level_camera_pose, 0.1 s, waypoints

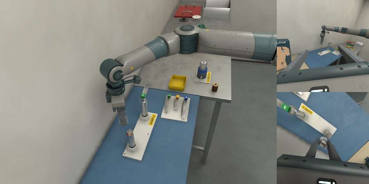R -125 639 559, 0 100 0, 13 0 -99, 37. L 156 467 -18, -43 7 90, 85 -29 43, 128. Base. Camera 835, -6 66 75, 100 9 0
R469660390500600500513500401037 L539617245457507590585471543128 B500500500

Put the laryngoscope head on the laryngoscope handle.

R473663385500600500512500401027 L539617246457507590585471543128 B499500500
